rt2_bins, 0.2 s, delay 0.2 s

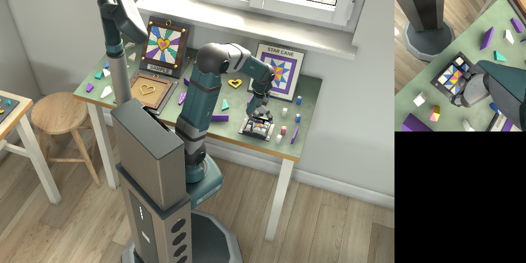R 443 -3 817, 30 -52 -80, -40 69 -60, 12, tips 15 22 124, 18 59 109, 6 40 64. Base. Camera -520 -737 2108, 42 51 -75, 76 -64 0

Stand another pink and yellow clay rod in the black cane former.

0 128 130 138 128 128 128 223 128 128 128 128 128 128 128 128 128 128 128 128
